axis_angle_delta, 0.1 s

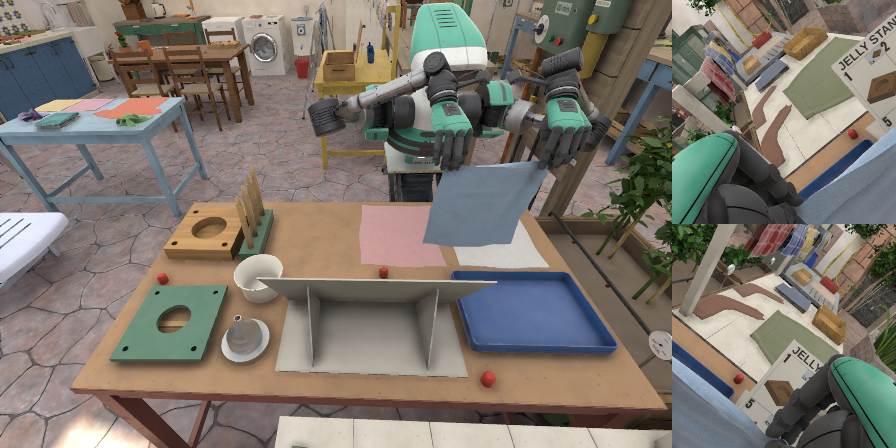R 576 -64 334, 20 5 -98, 97 10 21, 0, tips 14 35 124, 20 48 124, 4 52 124, -13 46 122, -28 49 109. L 576 135 334, 20 -6 -98, -97 14 -21, 0, tips 13 -46 123, 22 -52 126, 3 -50 126, -13 -47 122, -27 -49 109. Base. Camera 1224 -306 696, -77 -4 -63, -2 100 -3

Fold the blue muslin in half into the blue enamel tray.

right position: 1.4 1.6 -0.1; rotation: -0.73 -0.33 -0.60 0.9; gripper: 0.0; thumb: 0.2 1.2 -0.4; index: 0.0 -0.8 -0.3; middle: 0.0 -0.1 -0.1; ring: 0.0 0.0 0.0; little: 0.1 0.0 0.0
left position: 1.4 1.6 0.0; rotation: -0.52 -0.85 0.11 0.3; gripper: 0.1; thumb: 0.7 -3.0 -1.6; index: -0.4 2.3 -1.1; middle: 0.2 1.1 -0.5; ring: 0.0 0.0 0.0; little: 0.0 -0.1 0.0
base: 0.0 0.0 0.0
